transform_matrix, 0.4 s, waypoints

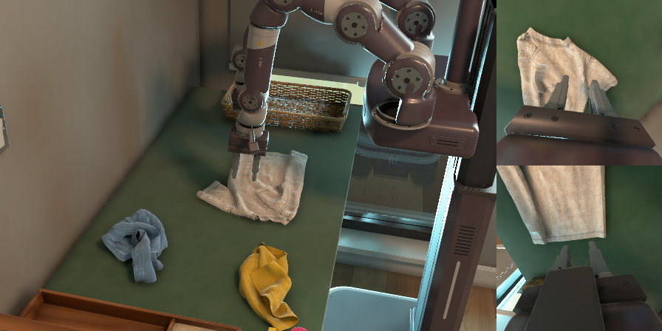R 462 -94 875, -16 0 -99, 98 11 -16, 36. L 424 169 886, 7 -1 -100, 99 14 7, 40. Base. Camera 117 1473 1744, 19 -83 -53, -97 -24 2
right matrix: -0.113 0.980 -0.161 0.462 0.993 0.115 0.001 -0.094 0.019 -0.160 -0.987 0.875; gripper: 0.036
left matrix: -0.135 0.988 0.075 0.424 0.991 0.136 -0.009 0.169 -0.019 0.073 -0.997 0.886; gripper: 0.040
base: 0.000 0.000 0.000

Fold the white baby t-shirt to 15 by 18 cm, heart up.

right matrix: -0.115 0.993 0.017 0.513 0.993 0.115 0.003 -0.090 0.001 0.017 -1.000 0.860
left matrix: -0.140 0.990 0.002 0.543 0.990 0.140 0.003 0.148 0.003 0.002 -1.000 0.854
